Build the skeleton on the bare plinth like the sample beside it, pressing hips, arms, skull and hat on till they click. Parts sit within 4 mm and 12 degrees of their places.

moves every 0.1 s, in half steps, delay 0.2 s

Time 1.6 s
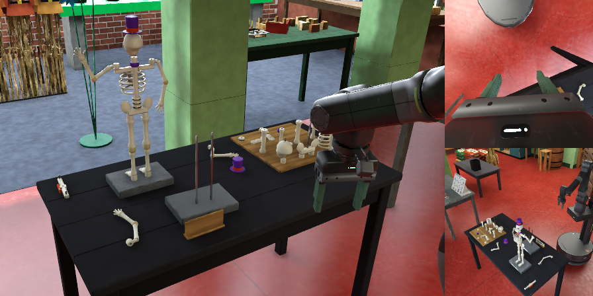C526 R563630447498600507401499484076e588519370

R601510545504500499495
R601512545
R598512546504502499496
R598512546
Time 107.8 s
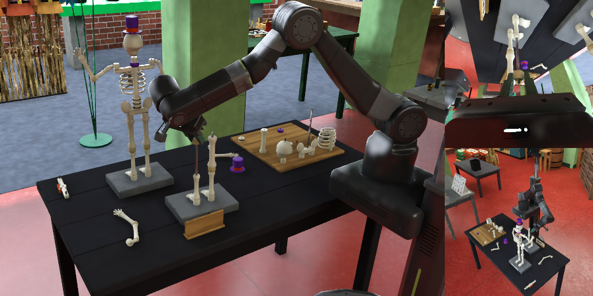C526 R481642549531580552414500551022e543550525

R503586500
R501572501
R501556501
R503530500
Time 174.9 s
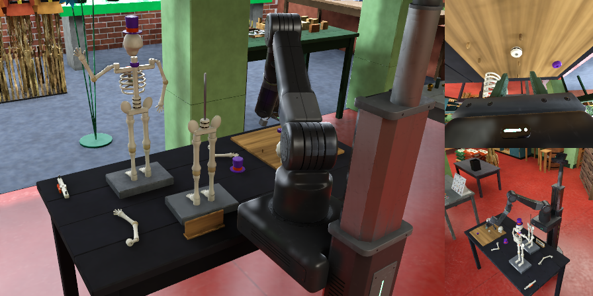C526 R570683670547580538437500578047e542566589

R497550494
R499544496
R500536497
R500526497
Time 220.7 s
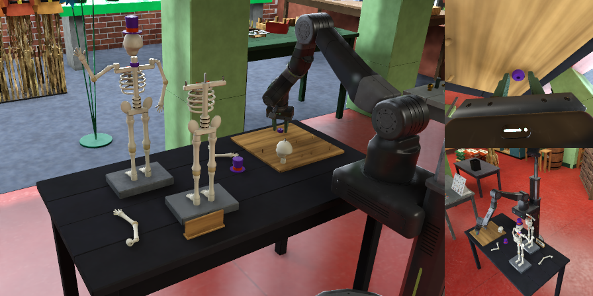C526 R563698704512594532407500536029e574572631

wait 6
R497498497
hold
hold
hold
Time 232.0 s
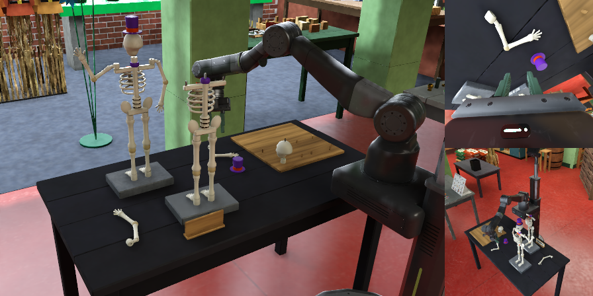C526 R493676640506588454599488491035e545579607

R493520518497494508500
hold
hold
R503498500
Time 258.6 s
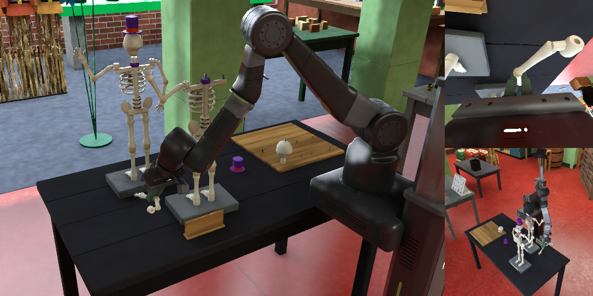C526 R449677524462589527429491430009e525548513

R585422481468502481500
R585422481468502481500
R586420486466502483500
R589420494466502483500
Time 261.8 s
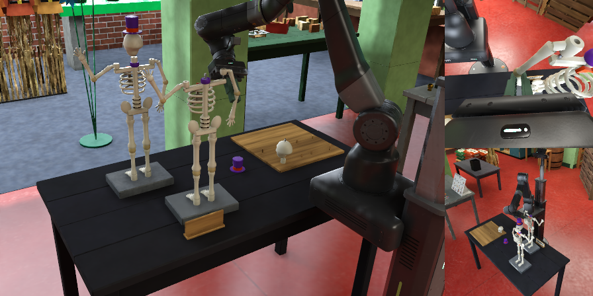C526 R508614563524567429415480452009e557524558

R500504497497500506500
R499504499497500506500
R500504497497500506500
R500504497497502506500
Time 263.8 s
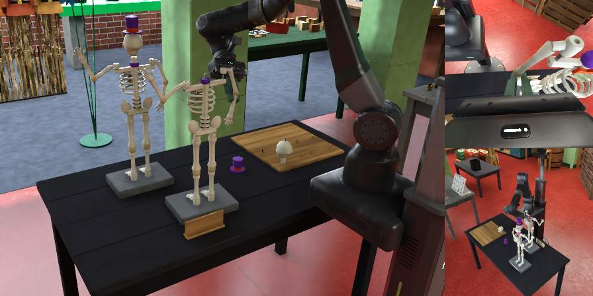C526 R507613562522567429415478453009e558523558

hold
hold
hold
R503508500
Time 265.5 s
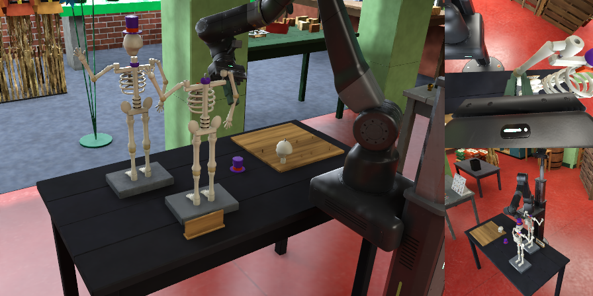C526 R507616562521566428416474452009e557524558

R500506497497500506500
R500508497497500506500
R501512499
R501514499
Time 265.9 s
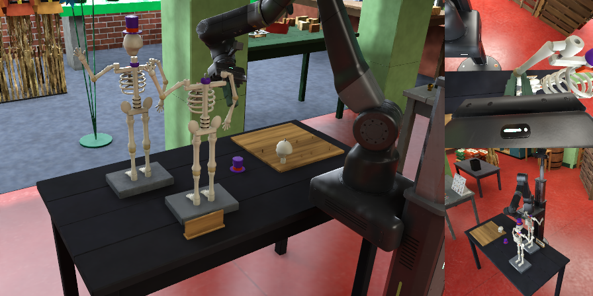C526 R506617562518565426417470453009e556525559

hold
hold
hold
R504498499499500501516
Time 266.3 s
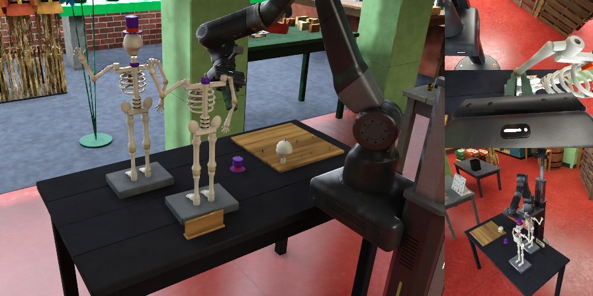C526 R506620561517564426418468453009e555525560

hold
hold
hold
R503500500
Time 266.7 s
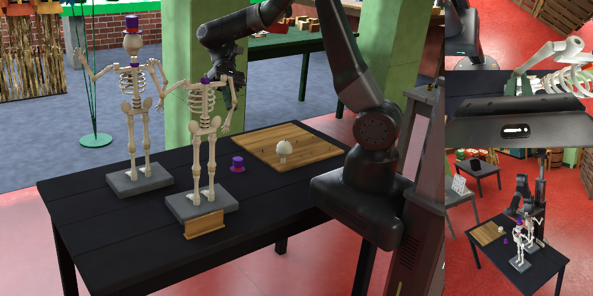C526 R506620561517564425418468454009e555525560

hold
hold
hold
hold
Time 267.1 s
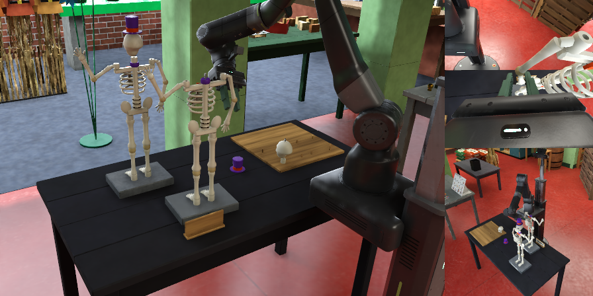C526 R506620562517564425418468453025e555525560

hold
hold
R497476525
R491454548503500500500
R489448549511502500500
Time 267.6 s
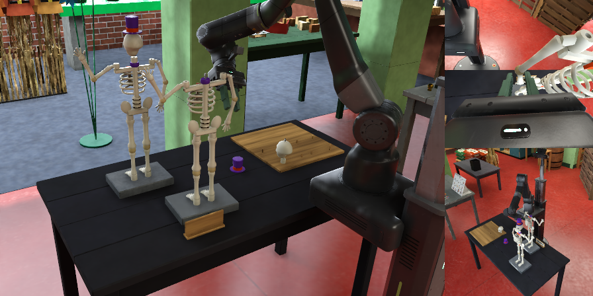C526 R506620562517564425418468453025e555525560

R487454535520502503500
R487462518528502503500
R486470505537504503495
R480472500538506505500
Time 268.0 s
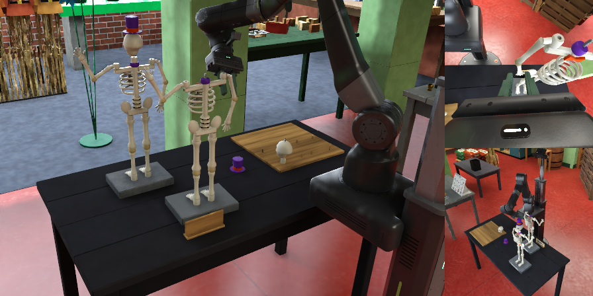C526 R503611571516570430417471452025e558524560

R475466500538506508483
R463458499538506508500
R459448492538506508493
R478442477538506508500
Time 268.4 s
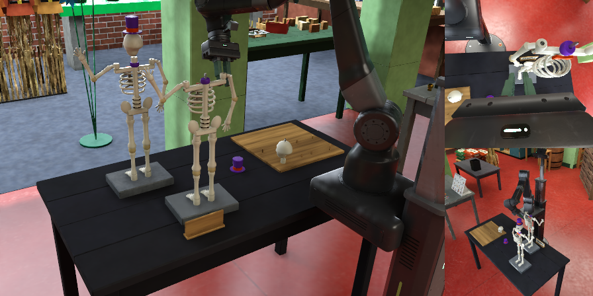C526 R498604572511586451416481448007e564519552

R502438462538506508500
R523438452538506508500
R532442450535506508500
R532452458528504506500
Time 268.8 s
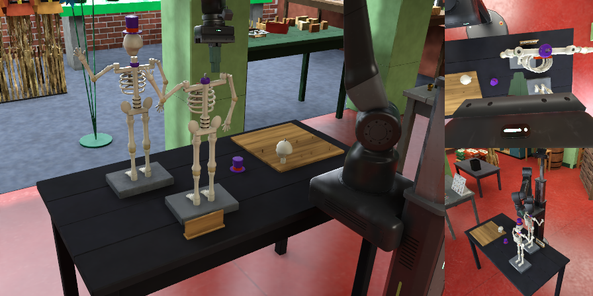C526 R493592568504597477415492448000e573514542

R526464469520504503500
R514482483511502500500
R506494494
hold
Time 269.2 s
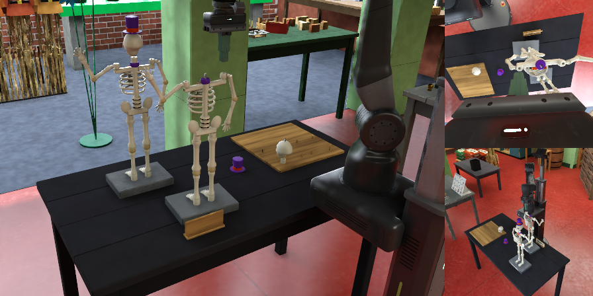C526 R499582558500600498413499450000e587510535

hold
hold
R500518500494500508500
R500536500490502515500
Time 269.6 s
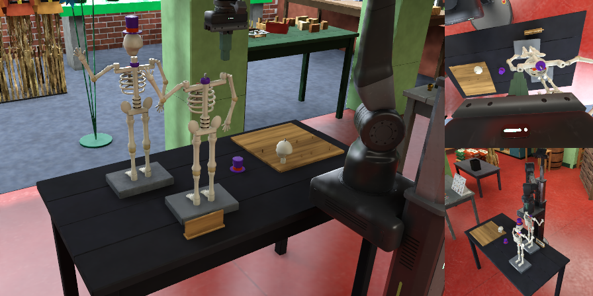C526 R499581558500600500413500451000e588510534

R501540501490502515500
R501534501493502513500
R503532500496500510500
R504530501499500504500
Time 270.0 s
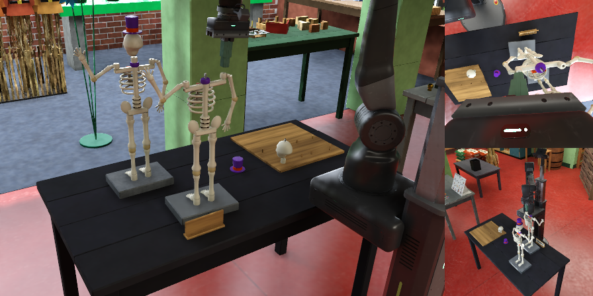C526 R499587558492600495413490452000e590510535

R504522501
R500514500
hold
hold
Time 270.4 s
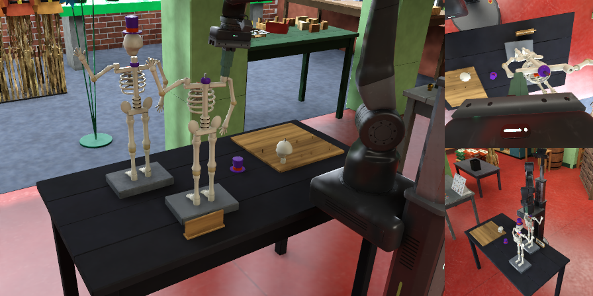C526 R499593558488599493413486452000e591510535

R500504500
hold
hold
R499510499
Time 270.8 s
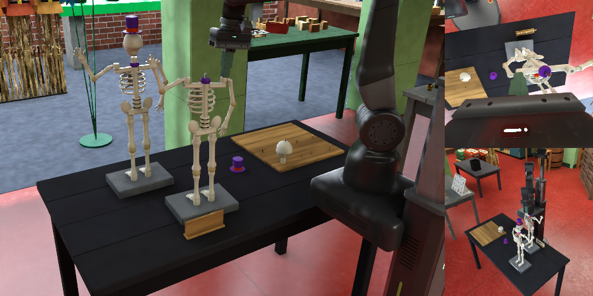C526 R499594558488599493413486452000e591510535

R499514499
R499520499499500499500
R497524497
R496528496
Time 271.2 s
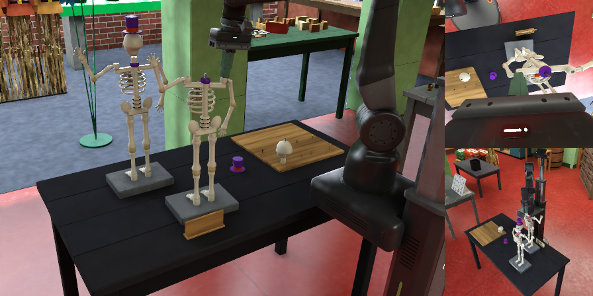C526 R499594558488599493413486452000e591510535

R496530496
R494534494499500496500
R492538494
hold
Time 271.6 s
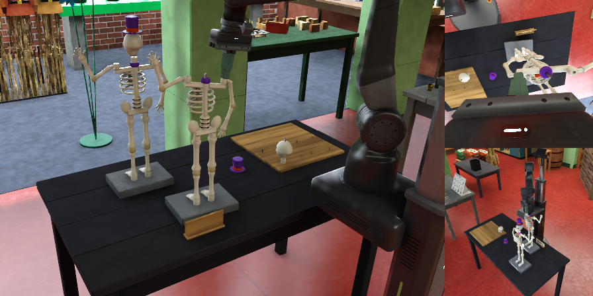C526 R499595558487599493413485452000e590510535

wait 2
R493536496
R496528496
R497520497500500497500
R499508499
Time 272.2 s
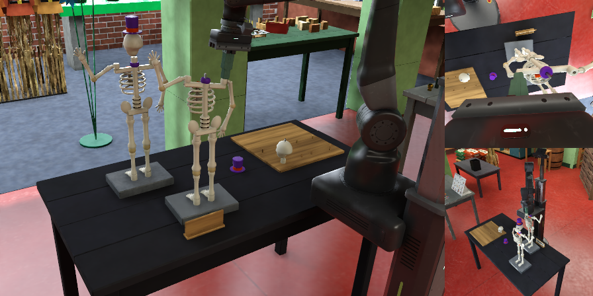C526 R499595558487599493413486452000e590510535

R499500499
R499500499
hold
hold
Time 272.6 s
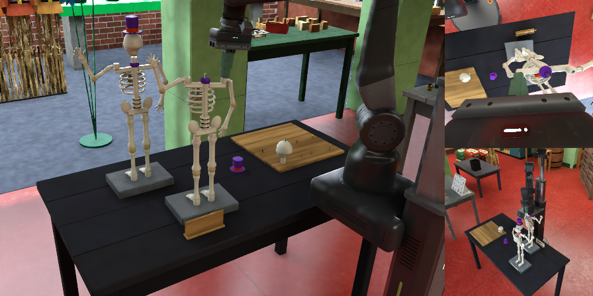C526 R499594558488599493413486452000e591510535

hold
R500498500
R499492499500500503500
R499492499
R499492499
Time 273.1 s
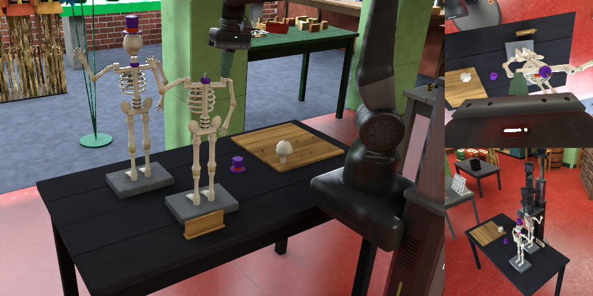C526 R499594558489599493413487452000e591510535

R499492499
R499492499
hold
hold
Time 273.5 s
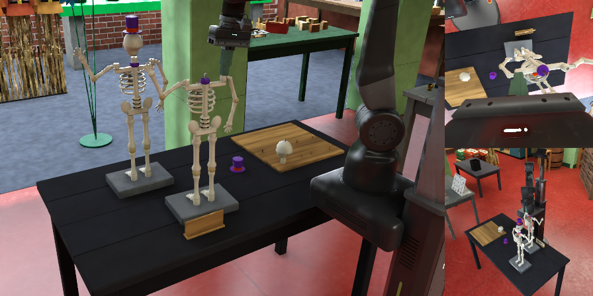C526 R499592557488599493413486452000e591510535

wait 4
R501500501
hold
hold
hold
R506470503
R511442506
R524448519499508499500
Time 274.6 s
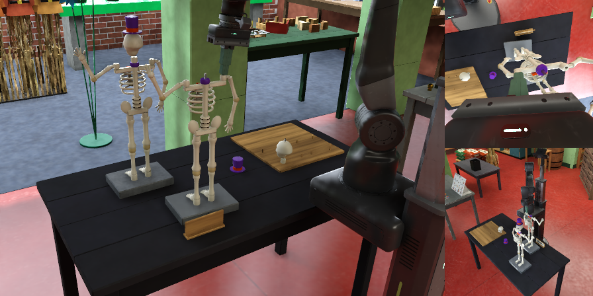C526 R498592557488599493413486452000e591510535

R533480534499518496510
R542522549499526496507
R547554557499532496509
R551568562497536494500
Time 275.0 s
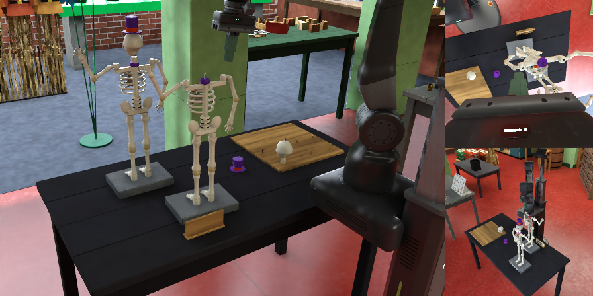C526 R501583560488599493411486456000e595509535

R551572562497538494500
R551572562500538494506
R553570560500536494505
R553570560500536494500
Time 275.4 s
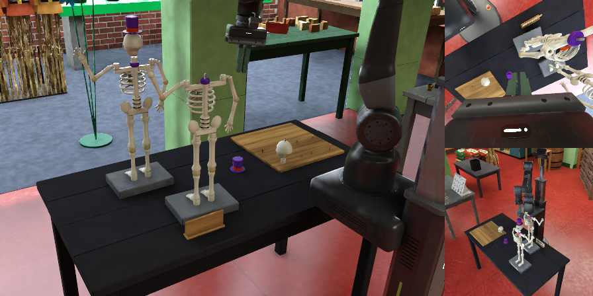C526 R513596574490599494402489482008e596509536

R551570562499536496500
R551570562499536496500
R551570562500536494505
R550570560500536494500
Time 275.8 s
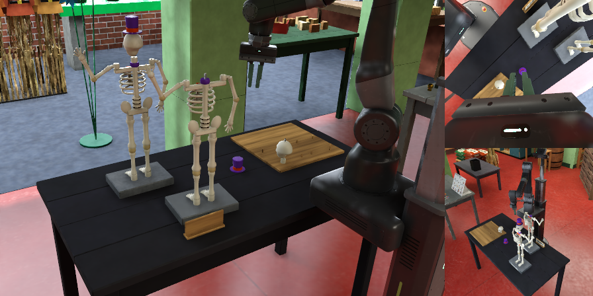C526 R523612587493600495401493509013e592510540

R550570560501536496503
R551570562501536496500
R553568560501536496500
R551568559501536496500
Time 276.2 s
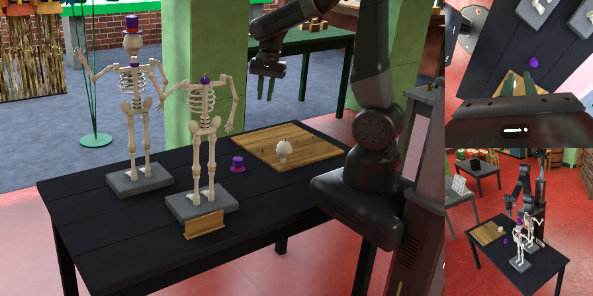C526 R534627600495600496407497536021e586512548

R551570559501536496505
R550570560503536494500
R550568560503536494503
R549566559501536496500
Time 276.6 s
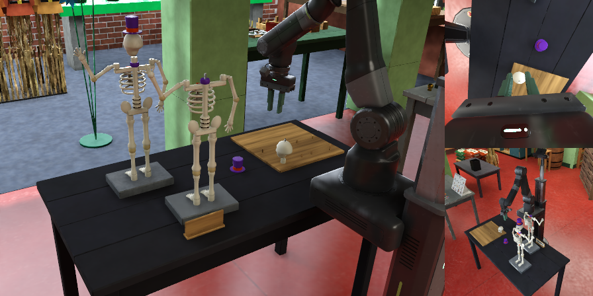C526 R545642613497600497420499559026e579516561

R546562553501534496500
R538550542503526497500
R526536530503518497500
R515518516501510499500
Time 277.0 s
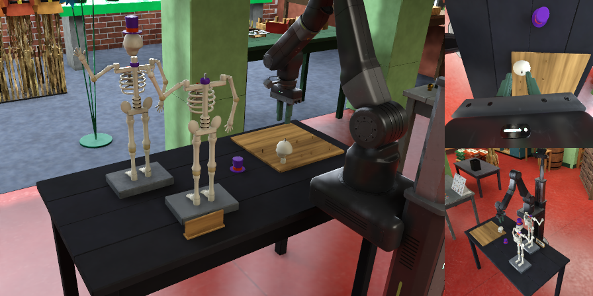C526 R555657626500600498438502578029e574523576

hold
hold
hold
hold
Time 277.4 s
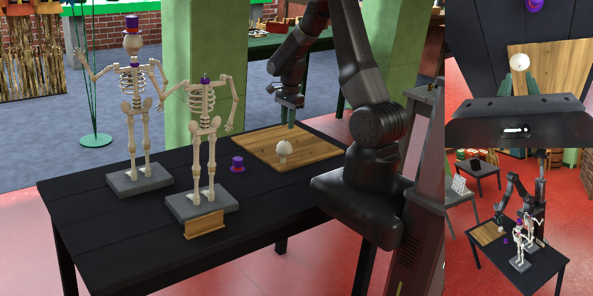C526 R559662631501600499445502584029e573526582

hold
R500498497
R499496496
hold
hold
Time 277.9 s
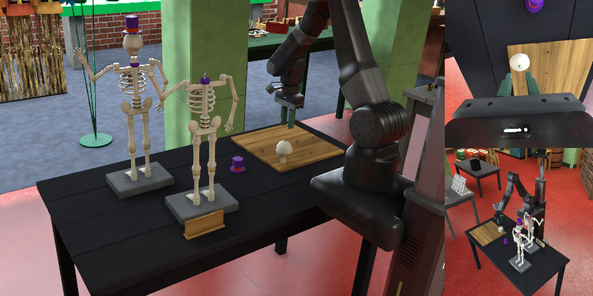C526 R559662630501600499445502584029e573526582

R501500499
hold
R501512499
R500532500
R499548501
R497550500
